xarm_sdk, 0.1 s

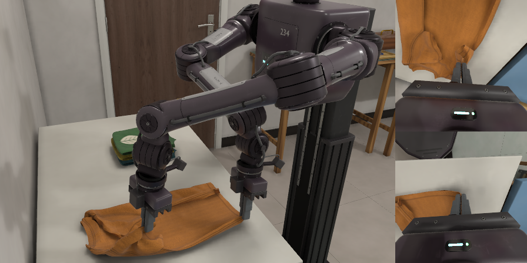R 322 184 47, 9 11 -99, 1 99 11, 2. L 593 173 94, 9 -7 -99, -26 96 -9, 2. Base. Camera 774 839 685, -38 -81 -44, -91 42 1
right.set_servo_cartesian([321.6, 183.6, 46.7, 173.5, 5.1, 179.1])
right.set_gripper_position(17)
left.set_servo_cartesian([592.9, 172.5, 93.9, -175.0, 4.1, -164.5])
left.set_gripper_position(19)
base.move(0.0, 0.0, 0.0)

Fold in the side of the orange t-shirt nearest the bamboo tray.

right.set_servo_cartesian([321.3, 181.9, 47.9, 173.5, 5.1, 179.0])
right.set_gripper_position(11)
left.set_servo_cartesian([594.7, 169.9, 94.9, -174.6, 4.0, -163.7])
left.set_gripper_position(5)
base.move(0.1, 0.0, 0.0)
